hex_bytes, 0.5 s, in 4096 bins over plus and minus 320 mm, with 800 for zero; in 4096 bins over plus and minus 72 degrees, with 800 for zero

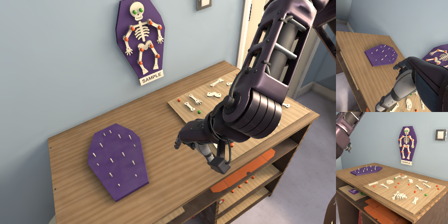R 9 392 254, 0 100 0, -80 0 61, 61, tips 13 -11 103, 13 89 104, 5 37 67, -9 33 60, -18 32 55. Base. Camera 640, -9 69 72, 99 13 0

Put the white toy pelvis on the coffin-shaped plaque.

8008018738008008003EB8008008008008008007FE7FE7E98008007EE8047FF7FA800800800
